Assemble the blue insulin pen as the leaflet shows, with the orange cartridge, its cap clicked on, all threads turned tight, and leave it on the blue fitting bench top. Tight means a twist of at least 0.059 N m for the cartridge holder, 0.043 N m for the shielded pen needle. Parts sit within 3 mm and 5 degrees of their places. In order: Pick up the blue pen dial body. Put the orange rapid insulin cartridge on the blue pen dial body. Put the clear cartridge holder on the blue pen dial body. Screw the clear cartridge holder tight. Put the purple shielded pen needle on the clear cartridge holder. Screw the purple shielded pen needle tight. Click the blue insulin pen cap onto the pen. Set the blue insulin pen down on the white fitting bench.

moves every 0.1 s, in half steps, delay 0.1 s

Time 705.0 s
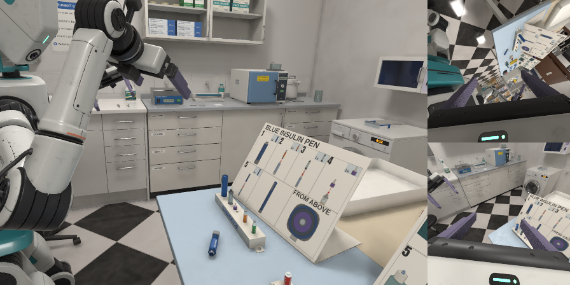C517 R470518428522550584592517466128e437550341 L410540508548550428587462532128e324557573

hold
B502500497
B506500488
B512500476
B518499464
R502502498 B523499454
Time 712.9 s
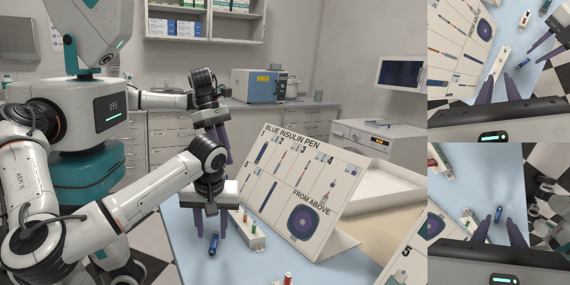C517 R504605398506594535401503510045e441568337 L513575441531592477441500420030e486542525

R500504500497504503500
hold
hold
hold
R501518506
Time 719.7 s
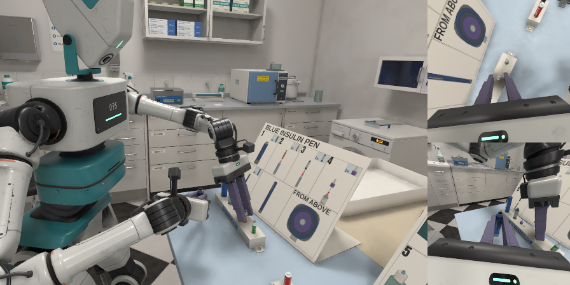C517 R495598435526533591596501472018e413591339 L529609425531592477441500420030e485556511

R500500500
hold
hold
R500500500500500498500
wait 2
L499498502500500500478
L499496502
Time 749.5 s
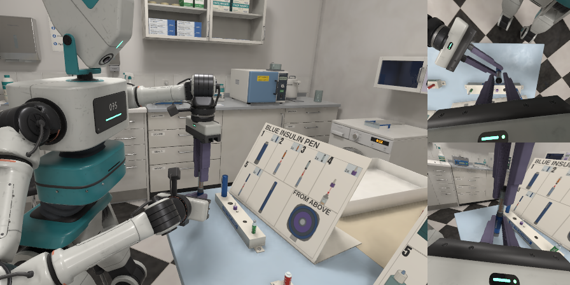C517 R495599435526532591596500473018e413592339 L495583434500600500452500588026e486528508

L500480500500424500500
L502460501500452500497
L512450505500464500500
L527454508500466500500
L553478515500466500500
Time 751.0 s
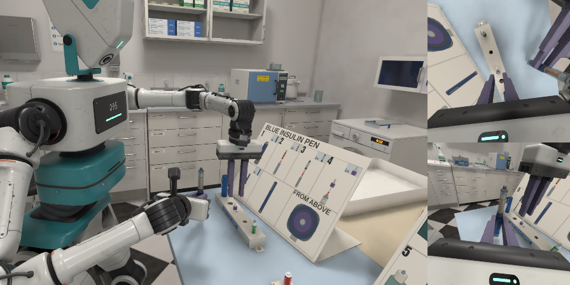C517 R495599435526532591596500473018e413592339 L522601443500600500402500481023e487535509

L500510500
L500502500
L500502500
hold
hold
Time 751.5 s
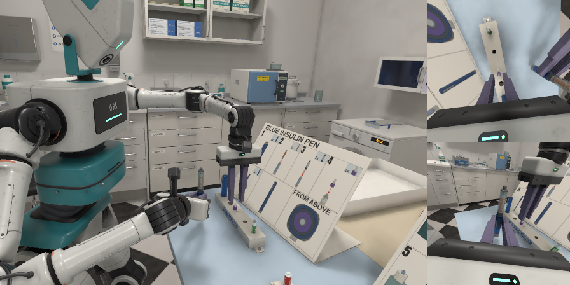C517 R495598435526532591596500473018e413592339 L523605443500600500404500473023e487536509

hold
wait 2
L498516500
L498532500
L500534500
L500524500
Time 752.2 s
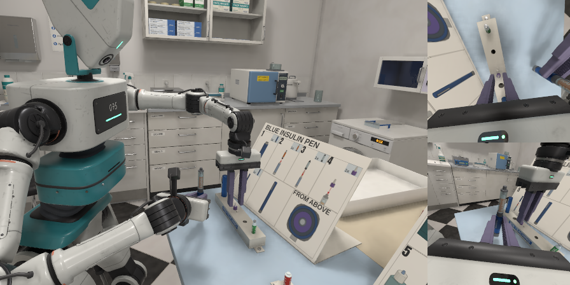C517 R495599435526532591596500473018e413592339 L523609443500600500404500473023e487538509

L500514500
L500506500
hold
L500500500500500500484
L500500500
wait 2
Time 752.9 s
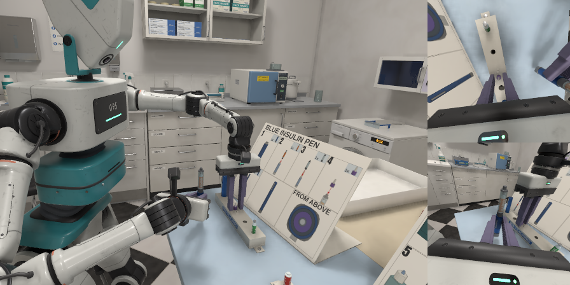C517 R495598435526532591596500473018e413592339 L523612443500600500404500473023e487540509

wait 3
L500500500500500500495
hold
hold
L500486500
L498466499
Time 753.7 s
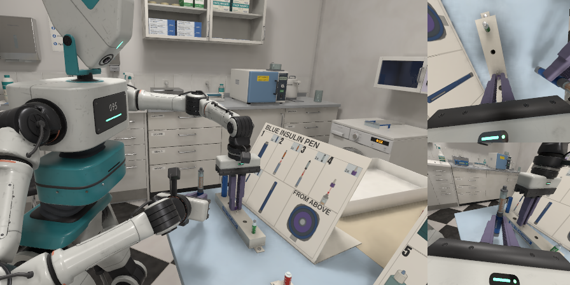C517 R495599435526532591596500473018e413592339 L522612443500600500404500473012e487540509

L491438496
L483422496500492502500
L487446497500454502500e498468500
L496482499500412500500e500482498
L500500500500394500500e499494502
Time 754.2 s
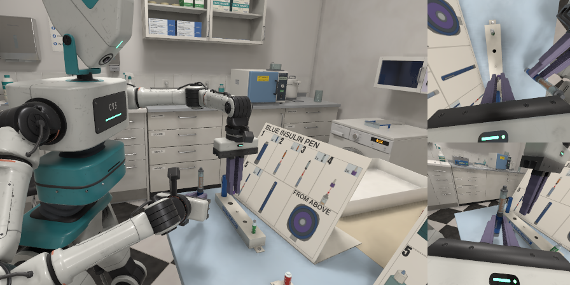C517 R495598435526532591596500473018e413592339 L520597442500600500413500450012e487533509

L500502500500392500500
L500500500498392500500
L500500498498392500500e500494500
L500500500500392502500
L500500500500392500500
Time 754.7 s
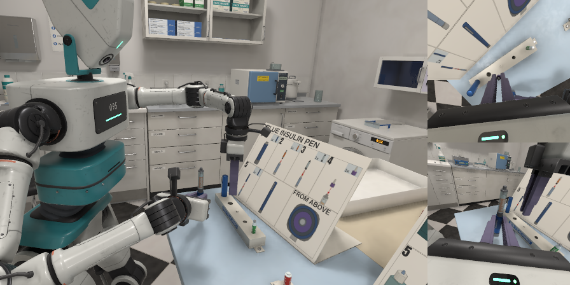C517 R495599435526532591596500473018e413592339 L520598442500600500499500400012e487532509

L500500500500392500500
L496494501500398500500e500492500
L480460495500430500500
L462426489498464500500
L455410487498478500500
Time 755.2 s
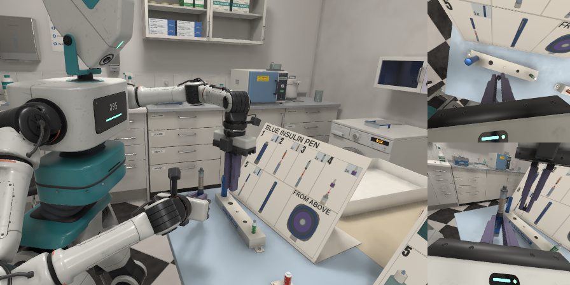C517 R495599435526532591596500473018e413592339 L517592441500600500573500432012e487529509

L453410485500480502500
L449420484500482502500e489450488
L444436483500482502500
L440462482500482502500
L439488480500482502500
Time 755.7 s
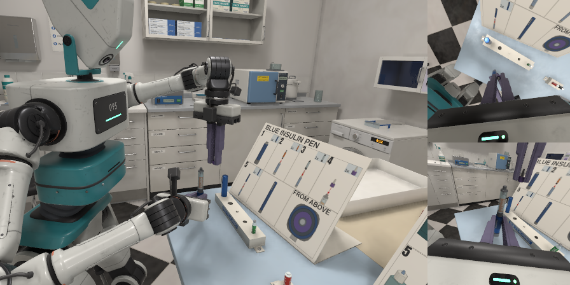C517 R495598435526532591596500473018e413592339 L503571437500600499585500447012e484517509

L457508486500482500500
L480514493500482500500
L494514500
L498510500499496502500
hold
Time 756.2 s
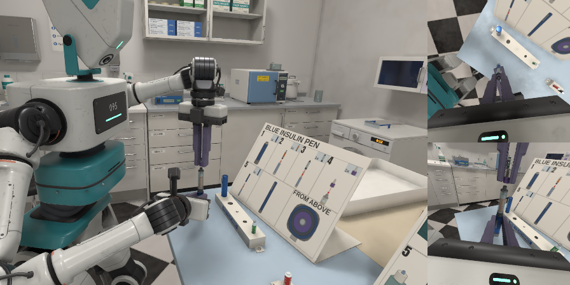C517 R495598435526532591596500473018e413592339 L495573434500600500591500459012e484516508

L500502500500500500500
hold
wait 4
L500500498
hold
L500502498
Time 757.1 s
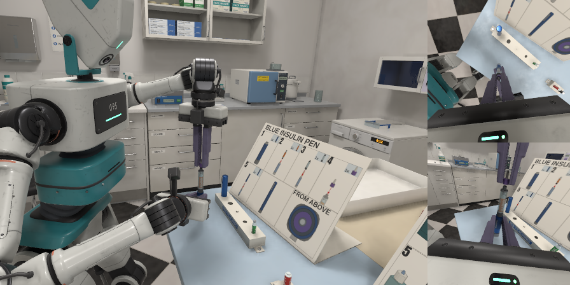C517 R495599435526532591596500473018e413592339 L495573434499600499591500459012e484516508

L500504500
L500504500
L500504500
L500506500
hold
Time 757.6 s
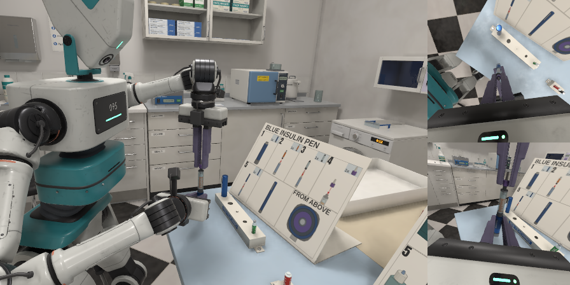C517 R495598435526532591596500473018e413592339 L495574434499600499591500459012e484517508

L500502500
L500502500
hold
L500502500
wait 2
L500502500500544498500
L500502500500590498500e502508501
L500502500500606498500
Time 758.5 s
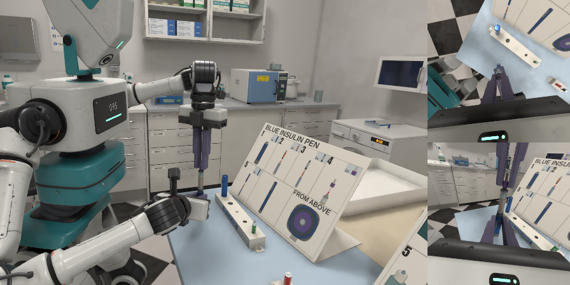C517 R495599435526532591596500473018e413592339 L495574434500600499585500448012e484518508

L500502500500608500500
L500504500500608500500
L500502500500608498500e502510501
L498502500500608498500
L500502500500608500500
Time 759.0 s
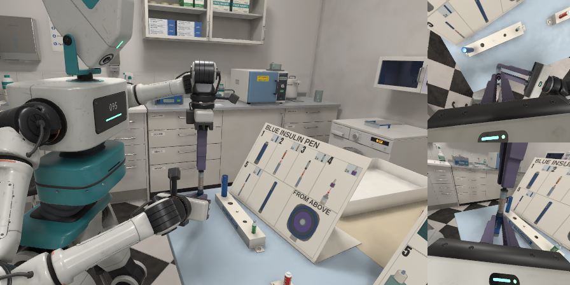C517 R495599435526533591596500473018e413592339 L495574434500600499501499400012e485521508

L500502500500608500500
L500504500500608498500e502508500
L500502502500608498500
L500502502500606500500
L502502500502606500500e497488503
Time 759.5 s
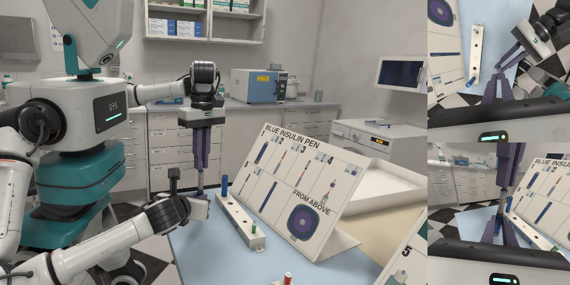C517 R495599435526532591596500473018e413592339 L495574434500600499415499448012e486524508

L502502500501608498500
L500502500500608498500e500498500
L500504500500606498500
L502502500500606498500
L500502500500608500500
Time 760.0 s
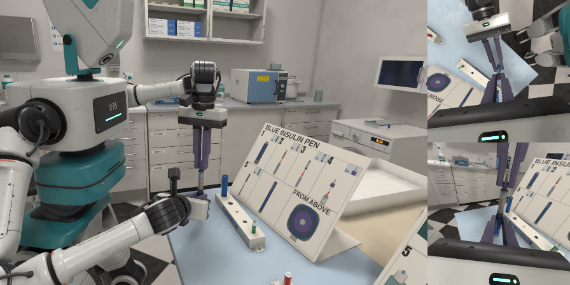C517 R495599435526533591596500473018e413592339 L495575434500600499411500545012e486523508

L500502500500606500500e499492502
L502502500500606498500e497484505
L500502500500606498500
L500502500500606500500e501508498
L500502500500608500500
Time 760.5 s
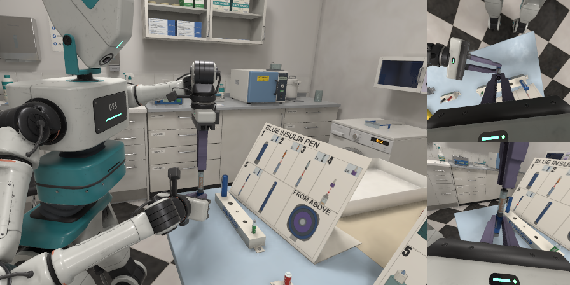C517 R495599435526533591596500473018e413592339 L495575434500600499492501600012e485523508

L500502498500602498500e501508498
L500502500500572498500
L500502500500540500500
L500502500500518500500
hold
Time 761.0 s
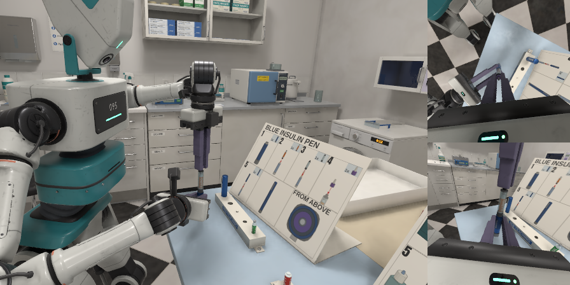C517 R495599435526532591596500473018e413592339 L495575434500600499563501578012e486525507

hold
L500502500500498500510
hold
hold
hold
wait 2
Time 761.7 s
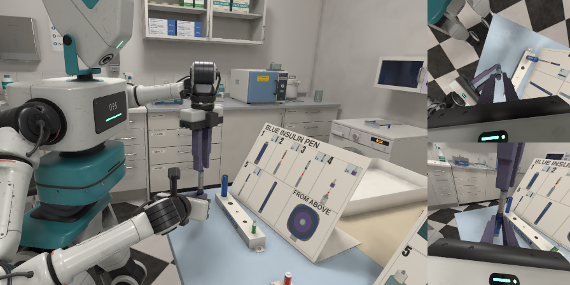C517 R495598435526532591596500473018e413592339 L495575434500600499565500576022e486525507

L500500500500500500500
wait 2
L500500500500454500500
L500500500500408500500e498488500
L500498500500392500500
L500498500500392502500
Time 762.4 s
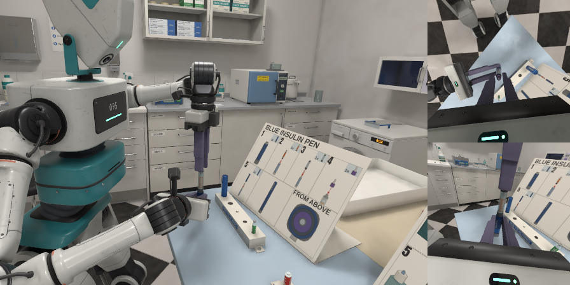C517 R495599435526532591596500473018e413592339 L495575434500600500526500597022e486524507

L500500500500392502500e498490500
L500500500500392500500
L500500500500392500500e497486505
L500500500500392500500
L500498500500390500500
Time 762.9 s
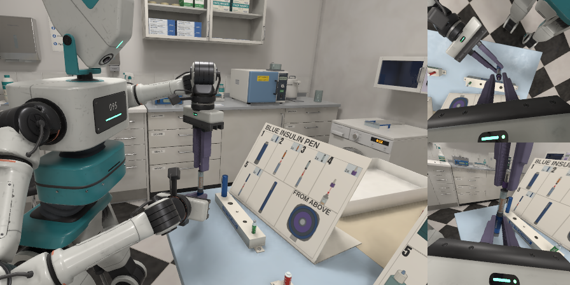C517 R495598435526532591596500473018e413592339 L495575434500600499430500571022e485521508

L500500500500390502500e497486503
L500500500500392502500
L500498500500392500500
L500500500500392500500e495484503
L498500500500392500500
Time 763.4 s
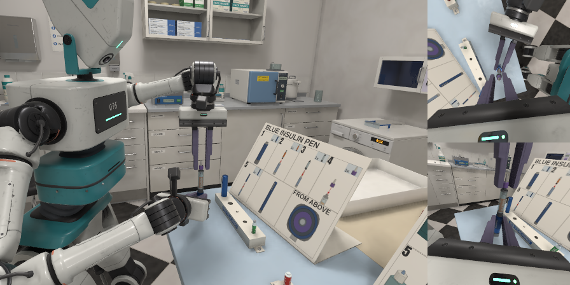C517 R495599435526532591596500473018e413591339 L495575434500600500403500475022e484518508

L500498500500392502500
L500500500499392502500e496484501
L500500500500392500500
L498500500500392500500
L498500500500392500500e492482502
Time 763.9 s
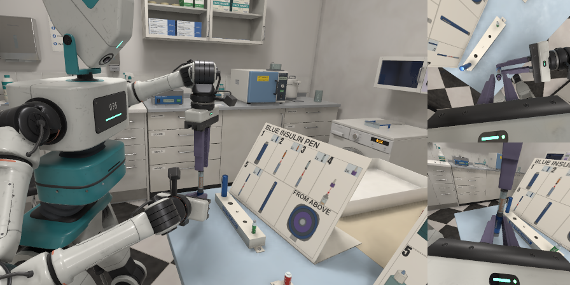C517 R495598435526532591596500473018e413591339 L495575434500600500472500404022e483513508

L500498500500392500500
L500498500499392502500
L500500500499390502500e492478500
L500500500500390500500
L500500500500400500485
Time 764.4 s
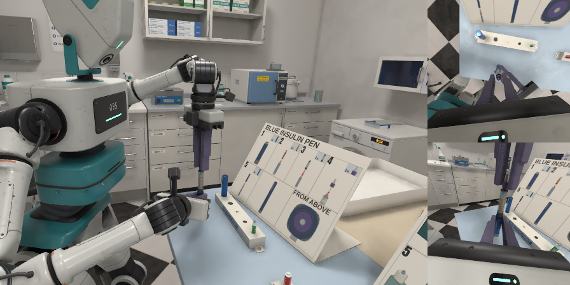C517 R495598435526532591596500473018e413592339 L495575434500600500569500428022e481508508

L500500500500436500500
L500500502500476500500
L500500500
L500500500500500500500
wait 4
L500500500500544500500e502504501
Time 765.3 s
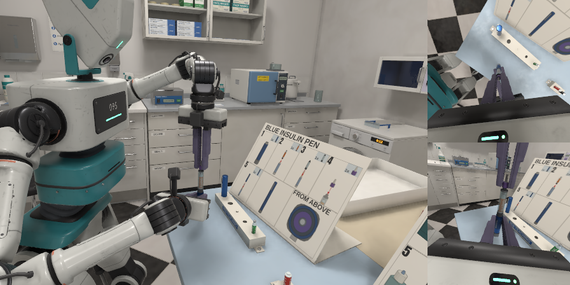C517 R495599435526532591596500473018e413592339 L495575434500600500591500459012e480505508

L500500500500590500500
L500500500500606500500
L500502500500606500500e509520502
L500502500500606500500
L500500500500606500500
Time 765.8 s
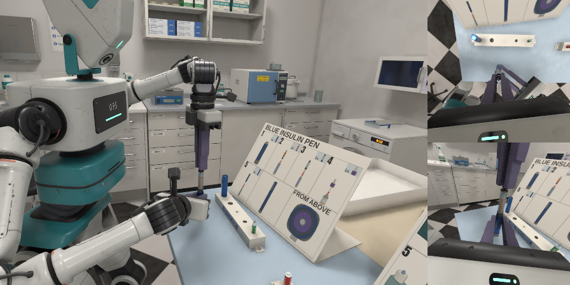C517 R495599435526532591596500473018e413591339 L495575434500600499540499408012e481509509

L500500500500606500500e505516497
L500500500500606498500
L500500500500606498500
L500500500500606500500e505516497
L500502500502608500500
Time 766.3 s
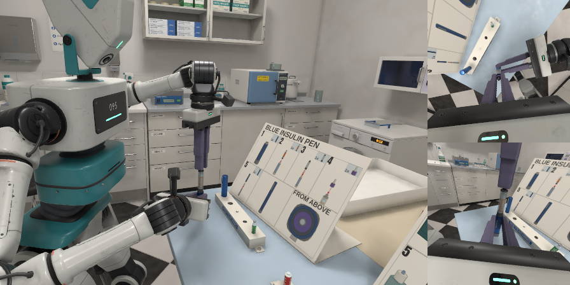C517 R495598435526532591596500473018e413592339 L495575434500600499443499418012e483515509

L500502500500608498500
L500500500500606498500e502510501
L500500500500606498500
L500500500500606498500
L500500500500606500500
